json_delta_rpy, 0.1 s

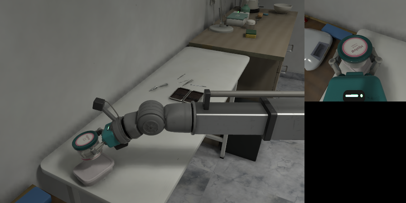R 343 902 105, 28 84 -47, 95 -31 0, 60. Camera -223 884 563, 82 -24 -52, -28 -96 -1

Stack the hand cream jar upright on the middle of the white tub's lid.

{"arm": {"position": {"x": 0.2, "y": -0.2, "z": -10.8}, "grip": 0.83}}
